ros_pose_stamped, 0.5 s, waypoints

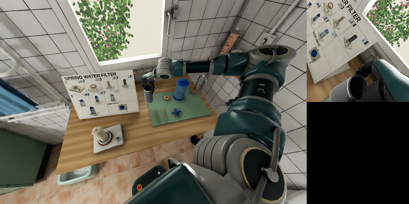R 517 -246 194, 1 1 -100, 98 18 1, 51, tips 15 14 124, 24 80 125, 6 80 125, -10 41 57, -21 40 52. Base. Head -31 53. Camera 116 -44 657, 51 -31 -80, -51 -86 0
pose: {position: {x: 0.5167, y: -0.2464, z: 0.1944}, orientation: {x: -0.639, y: -0.769, z: -0.007, w: 0.001}}
gripper: {position: 0.0511}
thumb: {thumb_x: 0.0150, thumb_y: 0.0140, thumb_z: 0.1242}
index: {index_x: 0.0238, index_y: 0.0800, index_z: 0.1254}
middle: {middle_x: 0.0061, middle_y: 0.0803, middle_z: 0.1251}
ring: {ring_x: -0.0096, ring_y: 0.0409, ring_z: 0.0574}
little: {little_x: -0.0214, little_y: 0.0405, little_z: 0.0524}
base: {forward: 0.0000, left: 0.0000, turn_left: 0.000}
head: {pan: -0.540, tilt: 0.926}

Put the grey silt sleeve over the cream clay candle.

pose: {position: {x: 0.4707, y: -0.1212, z: 0.2554}, orientation: {x: -0.627, y: -0.779, z: -0.003, w: 0.004}}
gripper: {position: 0.0361}
thumb: {thumb_x: 0.0159, thumb_y: 0.0311, thumb_z: 0.1218}
index: {index_x: 0.0229, index_y: 0.0707, index_z: 0.1245}
middle: {middle_x: 0.0060, middle_y: 0.0710, middle_z: 0.1234}
ring: {ring_x: -0.0106, ring_y: 0.0418, ring_z: 0.0566}
little: {little_x: -0.0217, little_y: 0.0421, little_z: 0.0509}
base: {forward: -0.0002, left: -0.0001, turn_left: 0.000}
